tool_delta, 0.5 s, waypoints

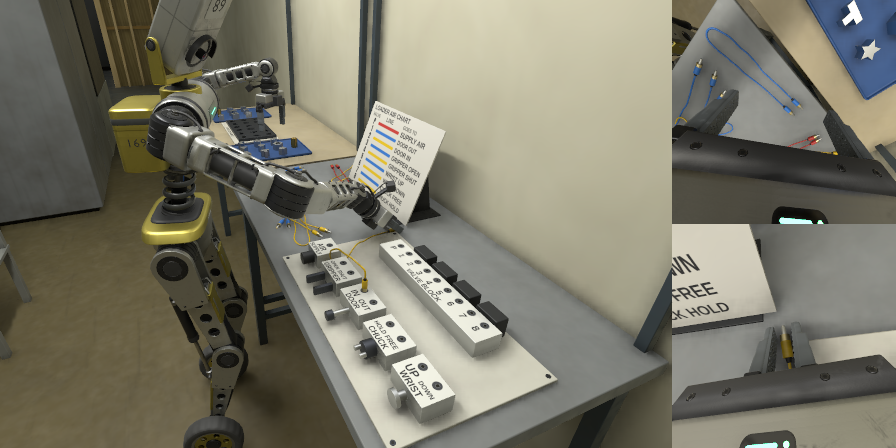R 180 596 1049, 66 67 34, 45 0 -89, 20. L -244 424 1542, 0 100 0, 52 0 85, 110. Base. Camera 1491, 0 49 87, 100 0 0

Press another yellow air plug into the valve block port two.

R500495499499500501480 L500500500500500501500 B499500500
